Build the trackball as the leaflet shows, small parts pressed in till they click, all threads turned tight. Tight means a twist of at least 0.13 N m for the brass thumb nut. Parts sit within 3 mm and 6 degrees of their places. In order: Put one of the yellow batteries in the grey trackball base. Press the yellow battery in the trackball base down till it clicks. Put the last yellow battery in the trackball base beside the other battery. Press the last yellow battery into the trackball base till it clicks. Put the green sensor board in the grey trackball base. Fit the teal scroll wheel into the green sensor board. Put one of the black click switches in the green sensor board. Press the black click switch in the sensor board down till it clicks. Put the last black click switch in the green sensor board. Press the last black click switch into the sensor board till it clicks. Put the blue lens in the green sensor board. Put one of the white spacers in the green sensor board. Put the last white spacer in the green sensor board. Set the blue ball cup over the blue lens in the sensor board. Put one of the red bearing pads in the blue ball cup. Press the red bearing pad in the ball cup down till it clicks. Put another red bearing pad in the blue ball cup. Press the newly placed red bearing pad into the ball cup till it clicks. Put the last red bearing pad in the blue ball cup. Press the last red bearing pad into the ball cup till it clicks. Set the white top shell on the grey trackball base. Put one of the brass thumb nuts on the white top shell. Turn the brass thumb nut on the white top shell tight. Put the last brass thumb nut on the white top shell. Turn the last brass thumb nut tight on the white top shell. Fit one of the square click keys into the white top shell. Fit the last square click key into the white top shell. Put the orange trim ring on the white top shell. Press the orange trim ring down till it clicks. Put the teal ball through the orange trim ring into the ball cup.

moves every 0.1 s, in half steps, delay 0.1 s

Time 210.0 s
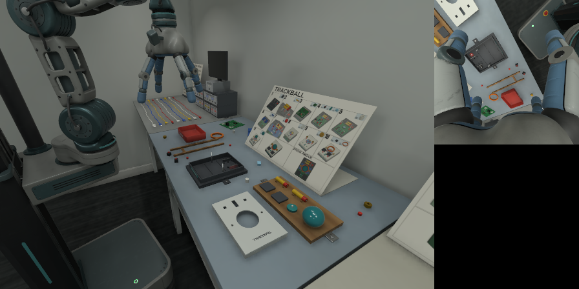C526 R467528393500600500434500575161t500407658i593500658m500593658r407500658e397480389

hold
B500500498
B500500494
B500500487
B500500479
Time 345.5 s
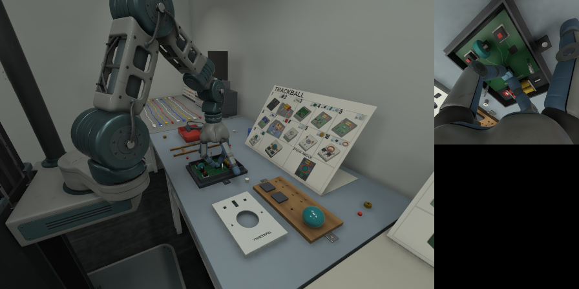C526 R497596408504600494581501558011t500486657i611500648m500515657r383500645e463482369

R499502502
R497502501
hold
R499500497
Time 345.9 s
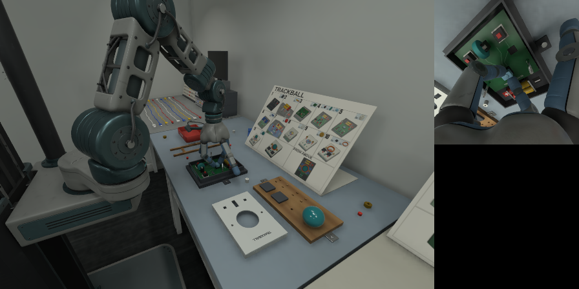C526 R497597408504600494581501558011t500486657i611500648m500515657r383500645e463482370

hold
R501502498
hold
R503502499
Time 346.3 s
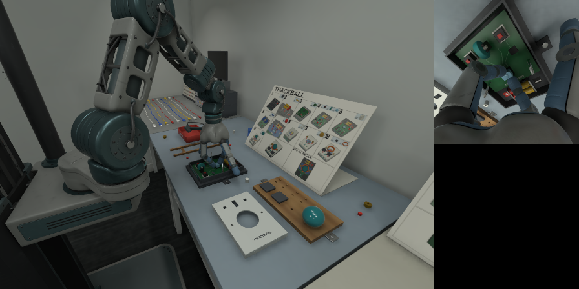C526 R497597408504600494581501558011t500486657i611500648m500515657r383500645e463482369

hold
hold
R499500502
hold
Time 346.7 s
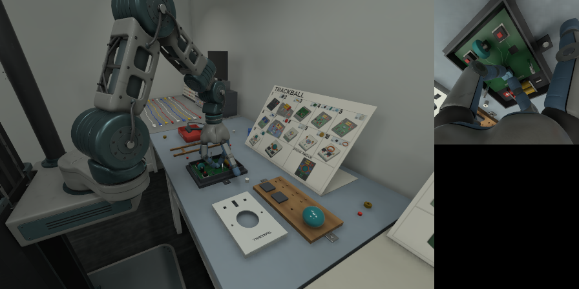C526 R497597408504600494581501558011t500486657i611500648m500515657r383500645e463483370

hold
hold
Rt500501499m500498499
Rt500499500m500499500
Rt500498500m500502500
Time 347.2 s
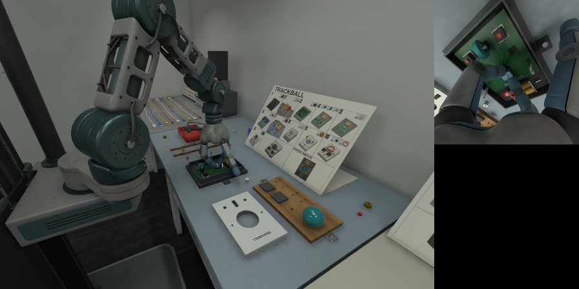C526 R497597408504600494581501558011t500485657i611500648m500515657r383500645e463483370

Rt500496500m500504500
Rm500504500
Rt500497500i504500497r498500498
Ri508500494r495500496
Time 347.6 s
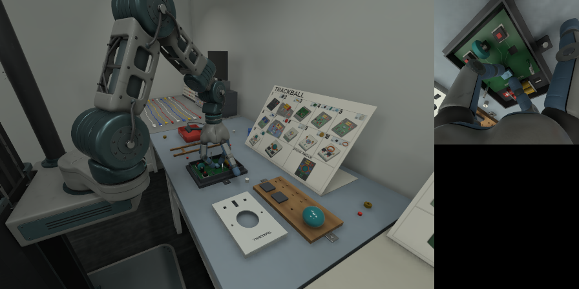C526 R497597408504600494581501558018t500482657i611500648m500519657r383500645e463483370

Ri509500494r494500495
R500492500i507500495
R500476500i505500496r497500497
R504462497501502498500i503500497r498500498
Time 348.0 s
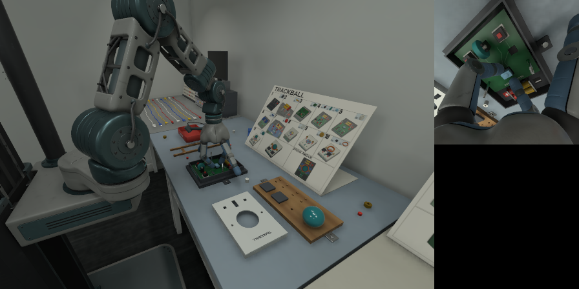C526 R497596408504600494581501558021t500480657i620500641m500520657r378500640e463482369

R509454491500504500500
R515460490500520500500i502500498
R517476489502548501500i501500499
R518490487504570502500
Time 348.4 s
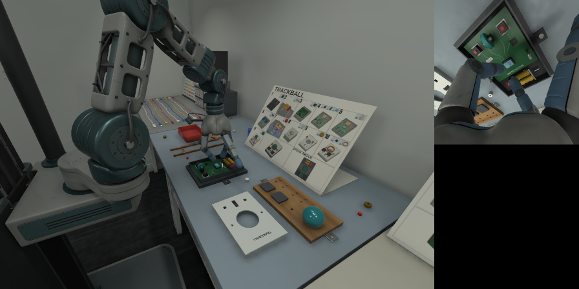C526 R499588406504600494585500553021t500480657i623500639m500520657r377500639e460480365

R523496483504582502500
R527498478504588500500
R528502476504590500500
R529502475504588500500
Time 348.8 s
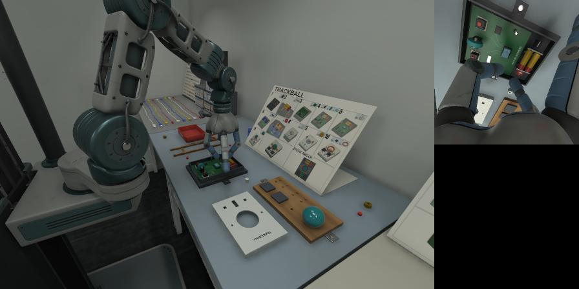C526 R503586403500600496600500497021t500480657i624500638m500520657r376500639e463480363

R531504476504588497500e508508484
R541504470504576497500
R558506454501554498500
R566514449501534498500
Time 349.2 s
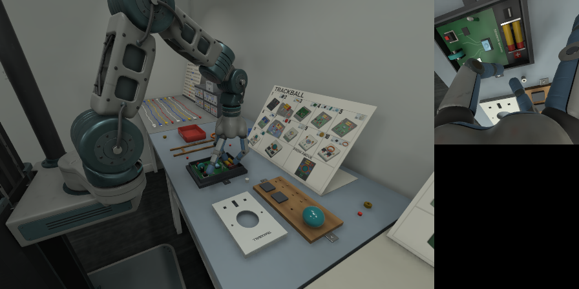C526 R510587397499600499579500439021t500480657i624500638m500520657r376500639e465481360

R556526455501522498500
R536532469501512498500
R519536485
R507530495
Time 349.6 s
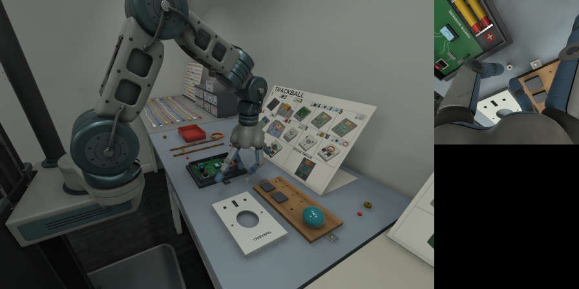C526 R522592388499600500566500425021t500480657i624500638m500520657r376500639e472484358

hold
hold
R499500502
hold
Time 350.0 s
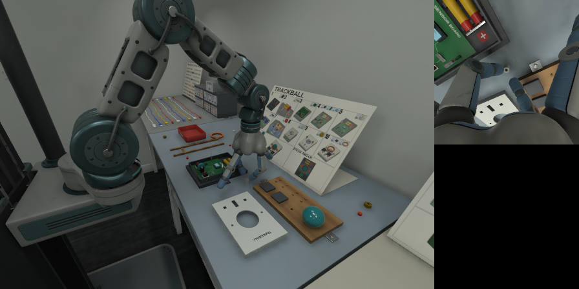C526 R523596388500600500566500425021t500480657i624500638m500520657r376500639e474486359

R499506502t500498500m500502500
R498516504
R500524504m500501500
R501526503
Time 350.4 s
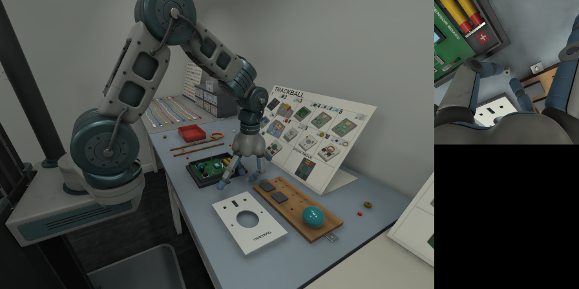C526 R523598388500600500566500425024t500478657i624500638m500521657r376500639e475486360

R500518500
hold
hold
R500500500
hold
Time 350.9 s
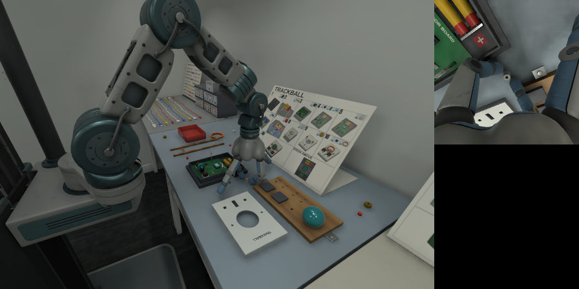C526 R523601388500600500566500425024t500478657i624500638m500521657r376500639e477488361

Rt500504500m500495500
hold
Rt500504500m500495500
Rt500505500m500495500
Rm500495500
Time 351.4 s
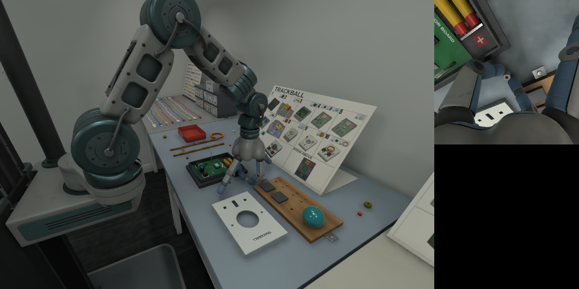C526 R523601388500600500566500425015t500482657i624500638m500517658r376500639e477488361

Rt500505500m500495500
Rt500501500m500499500
Rt500503498i497500502m500495497r501500501
Ri495500504r503500503
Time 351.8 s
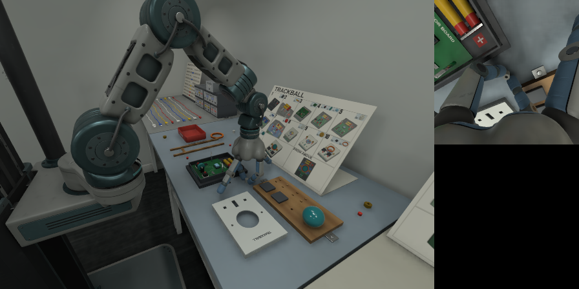C526 R523601388500600500566500425010t500485658i624500638m500514658r376500639e477488361

Rt500504498i493500506m500493497r505500504
hold
Ri495500504m500494498r504500503
Ri495500504r506500505
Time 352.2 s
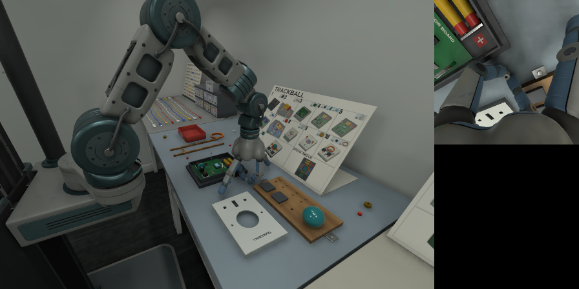C526 R523601388500600500566500425009t500486657i617500644m500513658r381500643e477488361

hold
R500500500
R500498500r500500499
R500494500r498500498
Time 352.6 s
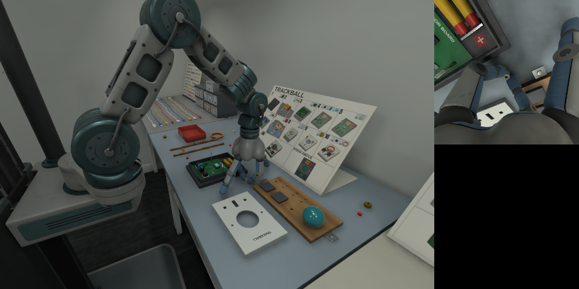C526 R523601388500600500566500425009t500486657i613500647m500513658r386500647e477488361

R500490500r499500499
R500488500m500494497r503500502
R500488500
R500490500
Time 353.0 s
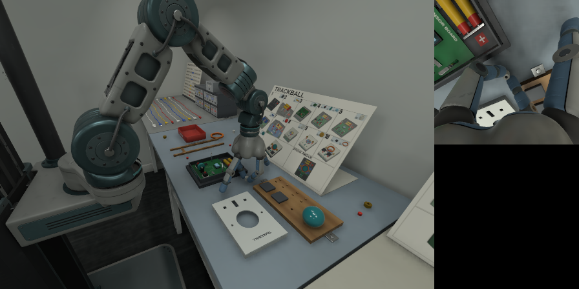C526 R523599388500600500566500425009t500486657i613500648m500513658r387500647e476487360

R500494500
hold
hold
R495484504500498500500
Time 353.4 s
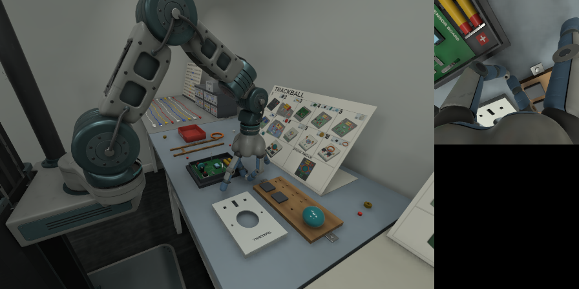C526 R523598388500600500566500425009t500486657i613500648m500513658r388500648e475486360

R489470512500490500500t500503499i501500499m500495497r499500500
R471468530500468500500m500495498r498500499
R452472547500448500500m500496498r498500498
R438472562500432500500t500502499i502500498r496500497
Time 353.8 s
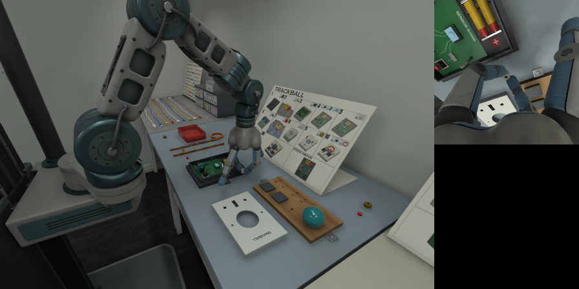C526 R519592393500600500577500436009t500486657i613500647m500513658r387500647e472484360

R429470571500424500500i502500498r497500498
R425468574499420502500i503500498
R425470574499420502500r498500498
R432474568500428500500r496500497
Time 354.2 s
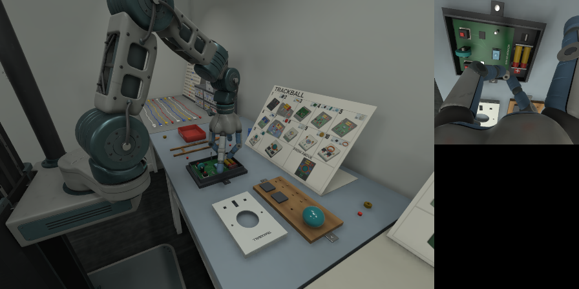C526 R503586408500600500599500488009t500485658i616500645m500513658r384500645e464480363

R443480556499438502500i501500499
R463498537499460502500e493506512
R480516521502480501500
R492516507502492501500
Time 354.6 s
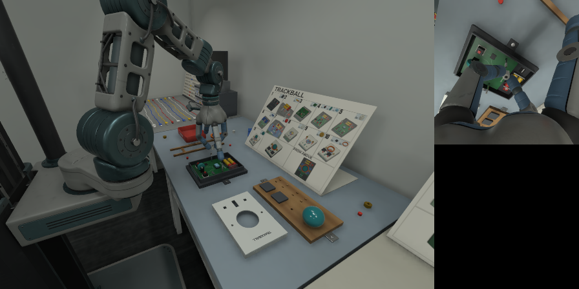C526 R493584418500600499596500527009t500485658i617500644m500513658r380500642e460479367

hold
hold
hold
R501508498
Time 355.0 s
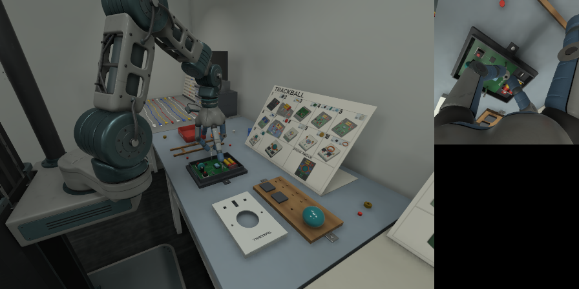C526 R492585418500600500596500529009t500485658i617500644m500513658r380500642e460480368

R499516497
R499520497
R498516499
hold
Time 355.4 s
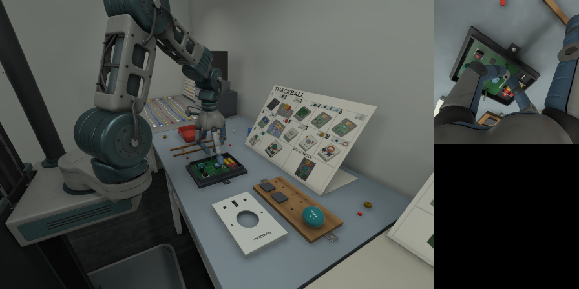C526 R492588418500600500596500529009t500485658i617500644m500513658r380500642e460481368

R500502500
hold
hold
R500516500
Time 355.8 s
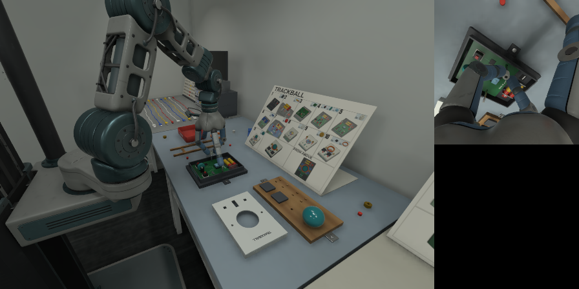C526 R492589418500600500596500529009t500485658i617500644m500513658r380500642e461481369

R500532500
R500540500
R500536500
R500522500
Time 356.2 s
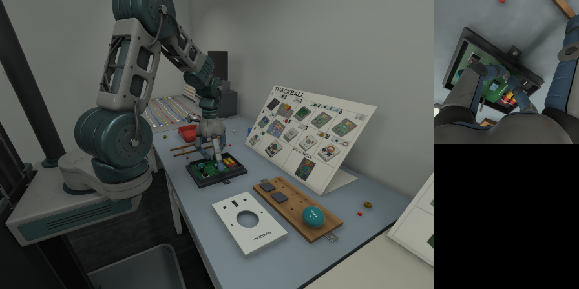C526 R492596418500600500596500529009t500485658i617500644m500513658r380500642e463483372

hold
hold
Rm500498499
Rt500501500m500499500
Rt500499500m500501500
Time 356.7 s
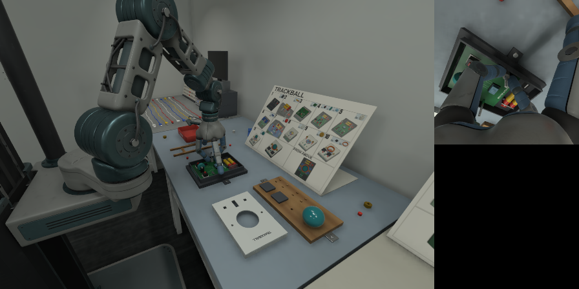C526 R492597418500600500596500529009t500485658i617500644m500513658r380500642e463483373

Rt500497500m500503500
Rt500495500m500505500
Rt500496500
Rt500497500
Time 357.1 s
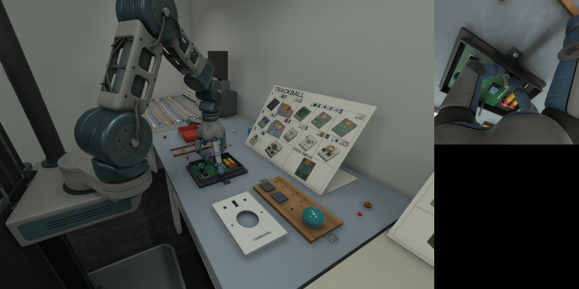C526 R492597418500600500596500529017t500482658i617500644m500517658r380500642e463483373

hold
R500496500
R500482500t500499500
R500466500
R500452500t500501500i501500499
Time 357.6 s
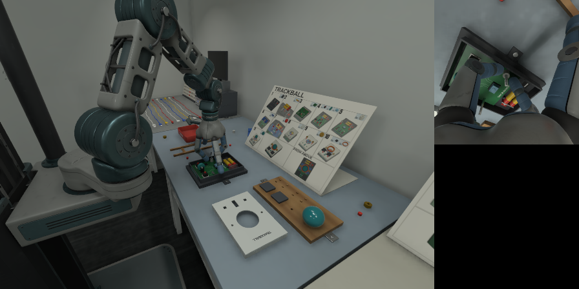C526 R492596418500600500596500529020t500480658i617500644m500519658r380500642e463483372

R501446503i504500497r498500498
R508454523i505500496r497500497
R517470545499498502500i504500496r497500497
R526490570i503500497
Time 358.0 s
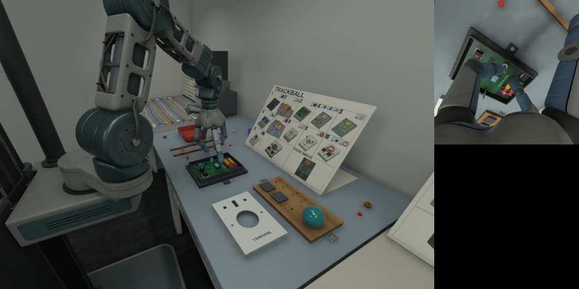C526 R492585420500600500596500529020t500480658i621500641m500519658r379500641e461480369

R533504588500498500500m500500499r498500498
R537512597500498500500r499500499
R538514599500496500500
R537512597
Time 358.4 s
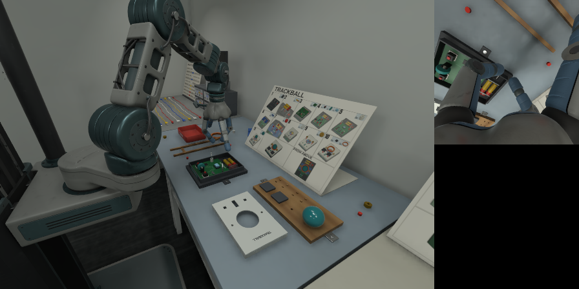C526 R499585437499600500595501530019t500481658i623500638m500519657r376500638e467485383

R535512596501498498500
R536512598502498496500e527548578
R538512599501496498500
R537512597
